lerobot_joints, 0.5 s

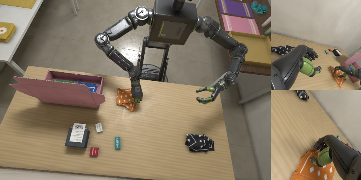R joints 70 52 -90 108 45 -52 48, 500 -174 56, 0 -2 -100, 93 37 -1, 34, tips 15 22 124, 21 71 125, 4 71 125, -13 72 122, -28 73 109. L joints 52 67 -52 102 118 -32 30, 525 193 259, -1 -91 -41, -100 1 0, 32, tips 15 -23 124, 21 -70 125, 4 -71 125, -13 -71 122, -27 -73 109. Torso joints 428. Base. Camera 932 -258 1082, -43 6 -90, -8 99 10
{"right_j1.pos": 69.9, "right_j2.pos": 51.9, "right_j3.pos": -89.7, "right_j4.pos": 108.4, "right_j5.pos": 45.4, "right_j6.pos": -52.2, "right_j7.pos": 48.2, "right_grip.pos": 35, "right_thumb_x.pos": 15.2, "right_thumb_y.pos": 22.4, "right_thumb_z.pos": 124.0, "right_index_x.pos": 21.1, "right_index_y.pos": 71.3, "right_index_z.pos": 125.3, "right_middle_x.pos": 3.7, "right_middle_y.pos": 70.9, "right_middle_z.pos": 125.3, "right_ring_x.pos": -12.7, "right_ring_y.pos": 71.6, "right_ring_z.pos": 121.9, "right_little_x.pos": -27.7, "right_little_y.pos": 73.5, "right_little_z.pos": 109.3, "left_j1.pos": 51.6, "left_j2.pos": 66.8, "left_j3.pos": -52.3, "left_j4.pos": 101.6, "left_j5.pos": 118.2, "left_j6.pos": -31.8, "left_j7.pos": 30.4, "left_grip.pos": 33, "left_thumb_x.pos": 14.7, "left_thumb_y.pos": -23.5, "left_thumb_z.pos": 124.2, "left_index_x.pos": 21.3, "left_index_y.pos": -70.3, "left_index_z.pos": 125.5, "left_middle_x.pos": 3.9, "left_middle_y.pos": -70.5, "left_middle_z.pos": 125.0, "left_ring_x.pos": -12.5, "left_ring_y.pos": -70.7, "left_ring_z.pos": 121.6, "left_little_x.pos": -27.4, "left_little_y.pos": -73.0, "left_little_z.pos": 109.5, "t1.pos": 427.6, "forward.pos": 0.0, "left.pos": 0.0, "turn_left.pos": 0.0}

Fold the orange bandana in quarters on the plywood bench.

{"right_j1.pos": 66.0, "right_j2.pos": 50.7, "right_j3.pos": -90.2, "right_j4.pos": 105.3, "right_j5.pos": 41.1, "right_j6.pos": -48.9, "right_j7.pos": 49.1, "right_grip.pos": 35, "right_thumb_x.pos": 15.3, "right_thumb_y.pos": 22.1, "right_thumb_z.pos": 124.0, "right_index_x.pos": 21.0, "right_index_y.pos": 71.4, "right_index_z.pos": 125.2, "right_middle_x.pos": 3.7, "right_middle_y.pos": 71.0, "right_middle_z.pos": 125.3, "right_ring_x.pos": -12.7, "right_ring_y.pos": 71.7, "right_ring_z.pos": 121.8, "right_little_x.pos": -27.7, "right_little_y.pos": 73.4, "right_little_z.pos": 109.3, "left_j1.pos": 51.6, "left_j2.pos": 66.8, "left_j3.pos": -52.3, "left_j4.pos": 101.6, "left_j5.pos": 118.2, "left_j6.pos": -31.8, "left_j7.pos": 30.4, "left_grip.pos": 34, "left_thumb_x.pos": 14.8, "left_thumb_y.pos": -23.4, "left_thumb_z.pos": 124.2, "left_index_x.pos": 21.2, "left_index_y.pos": -70.4, "left_index_z.pos": 125.5, "left_middle_x.pos": 3.9, "left_middle_y.pos": -70.6, "left_middle_z.pos": 125.0, "left_ring_x.pos": -12.5, "left_ring_y.pos": -70.7, "left_ring_z.pos": 121.5, "left_little_x.pos": -27.4, "left_little_y.pos": -73.2, "left_little_z.pos": 109.5, "t1.pos": 427.6, "forward.pos": 0.0, "left.pos": 0.0, "turn_left.pos": 0.0}
